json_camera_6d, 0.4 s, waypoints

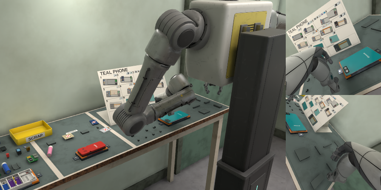R 439 -20 1709, -1 93 37, -90 -17 41, 48, tips 13 19 134, 26 83 136, 7 82 136, -11 44 71. L 116 92 1438, 4 90 44, 66 30 -68, 32, tips 14 -18 124, 16 -85 126, 7 -47 80, -10 -43 71. Base. Camera 697, 2 -93 -37
{"right": {"position": [0.439, -0.020, 1.709], "rotation": [-0.441, 0.325, -0.837, -0.897, -0.170, 0.407], "gripper": 0.048, "thumb": [0.013, 0.019, 0.134], "index": [0.026, 0.083, 0.136], "middle": [0.007, 0.082, 0.136], "ring": [-0.011, 0.044, 0.071]}, "left": {"position": [0.116, 0.092, 1.438], "rotation": [0.746, -0.321, 0.584, 0.665, 0.302, -0.683], "gripper": 0.032, "thumb": [0.014, -0.018, 0.124], "index": [0.016, -0.085, 0.126], "middle": [0.007, -0.047, 0.080], "ring": [-0.010, -0.043, 0.071]}, "base": [0.000, 0.000, 0.000]}

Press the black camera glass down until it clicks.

{"right": {"position": [0.439, -0.020, 1.708], "rotation": [-0.441, 0.327, -0.836, -0.897, -0.169, 0.407], "gripper": 0.048, "thumb": [0.013, 0.019, 0.134], "index": [0.026, 0.083, 0.136], "middle": [0.007, 0.082, 0.135], "ring": [-0.011, 0.044, 0.071]}, "left": {"position": [0.088, 0.086, 1.357], "rotation": [0.836, -0.209, 0.507, 0.549, 0.324, -0.771], "gripper": 0.053, "thumb": [0.011, -0.003, 0.133], "index": [0.016, -0.097, 0.135], "middle": [0.007, -0.047, 0.080], "ring": [-0.010, -0.043, 0.071]}, "base": [0.000, 0.000, 0.000]}
